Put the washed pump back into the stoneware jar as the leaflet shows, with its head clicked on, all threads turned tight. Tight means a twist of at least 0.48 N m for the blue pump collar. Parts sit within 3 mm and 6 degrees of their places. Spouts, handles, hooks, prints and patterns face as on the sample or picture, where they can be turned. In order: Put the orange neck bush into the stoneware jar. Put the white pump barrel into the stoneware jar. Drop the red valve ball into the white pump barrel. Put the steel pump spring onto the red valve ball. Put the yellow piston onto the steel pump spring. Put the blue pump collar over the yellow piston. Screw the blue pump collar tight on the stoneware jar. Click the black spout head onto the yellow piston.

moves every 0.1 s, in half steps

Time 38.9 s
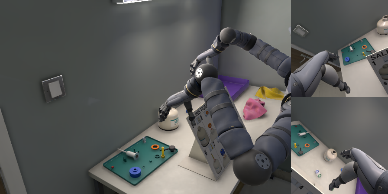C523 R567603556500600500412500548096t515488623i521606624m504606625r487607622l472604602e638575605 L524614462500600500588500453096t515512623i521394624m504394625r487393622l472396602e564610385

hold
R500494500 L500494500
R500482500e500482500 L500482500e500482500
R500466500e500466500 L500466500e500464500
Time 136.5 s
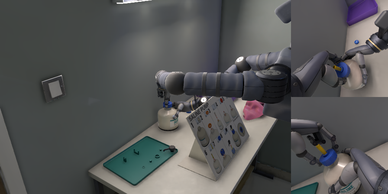C523 R523670584417539460456500590096t515481619i521609622m504609623r487608621l472604602e634607604 L521654584499600499483499401043t515486625i524426626m506429625r490457556l478458551e526586485

L507502502500576500500t502478496
L508502501500584500500t501489499i499506499m500505499
Rt497511503r501493502 L508502501500588500500t499500500i500499500m500499500
L507502500499566498500t500501500i500498500m500498500
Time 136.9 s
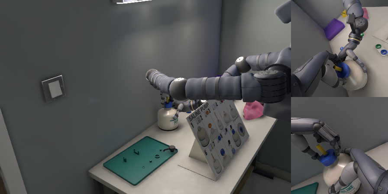C523 R523670584417539460456500590096t515481619i521609622m504609623r488608621l472604602e634607604 L522654584499600500430500429046t514488625i524426626m506428625r490457556l478458551e531597495

L504502499499530498500t500502500i500497500m500497500
Lt500502500i500496500m500496500
Lt500505500i500491500m500489500r500501502l500501502
L500500500t501505500r500503504l500501503
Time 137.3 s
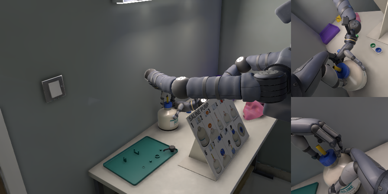C523 R523670584417539459456500590096t514481619i521609622m504609623r488608621l472604602e634607604 L523654584500600500425500434058t514492625i524419626m506420626r490458557l478459552e533597500

Lt501501500i500495500r500502506l501502506
Lt501497500r500501504l501501503
hold
Lr500500502l500500502
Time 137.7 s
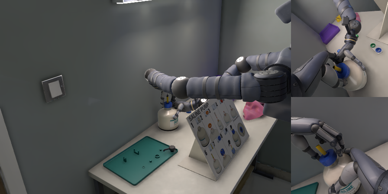C523 R523670584418539459456500590096t514481619i521609622m504609623r488608621l472604602e634607604 L523654584500600500425500434060t515491625i524416626m506416625r490459562l478460556e533597500

L498500501500478500500
L497500502500442500500r500500502
L496500498500422500500t500499500r500500502l500500502
L498498497500420500500r500500502
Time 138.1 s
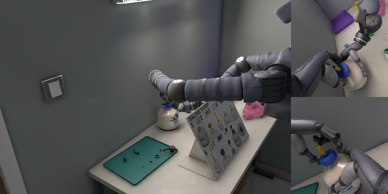C523 R523670584418539459456500590096t514481619i521609622m504609623r488608621l472604602e634607604 L522654584499600499460499408059t515490625i524416626m506416625r490460565l478460558e528596490

L500498500500424500500r500500502e480460455
L500500503502428499500l501501501
L498500501502434499500
Re500502500 L499502498500434500500e496478495
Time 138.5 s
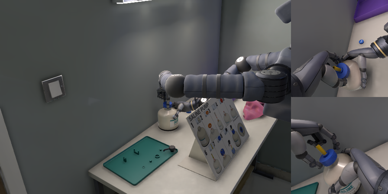C523 R523670584418539459456500590096t514481619i521609622m504609623r488608621l472604602e634607604 L522654584500600499511499401059t515490625i524416626m506416625r490460566l479461560e525588483

L500500500500432500500e500506497
L500500500500428500500
L497500500500420500500
L497500500500414500500
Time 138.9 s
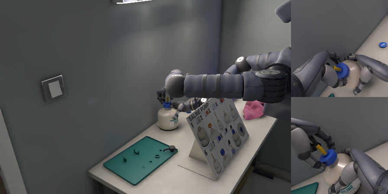C523 R523670584418539459456500590096t514481619i521609622m504609623r488608621l472604602e634607604 L521654583500600499563499422059t515490625i524416626m506416625r490460566l479461560e526589485

L500500500500412500500
L500500500500412500500
L502500499500414500500
L502502499499414498500e534504567
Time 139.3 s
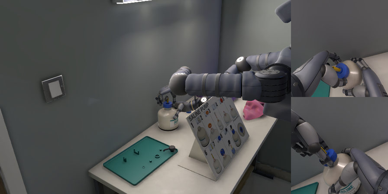C523 R523670584418539459456500590096t514481619i521609622m504609623r488608621l472604602e634607604 L522654583501600501597500476059t515490625i524416626m506416625r490460566l479461560e531591496

L502504499497412500500
L503500500497412500500t500495500i500504500m500505500e547502572
L504500499499412498500
L504500499497424500500m500505500
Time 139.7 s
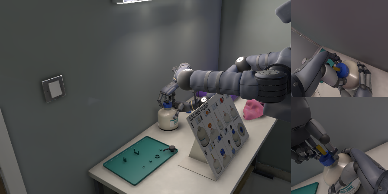C523 R523670584418539459456500590096t514481619i521609622m504609623r488608621l472604602e634608604 L522654583501600501591499540052t514487625i524419626m506420626r490460566l479461560e540593512

L504502499497458500500t501501500i500505500m500505500
Li500506500m500505500
L499502498500498500500t500502500m500505500
Lt500499500i500502500m500501500
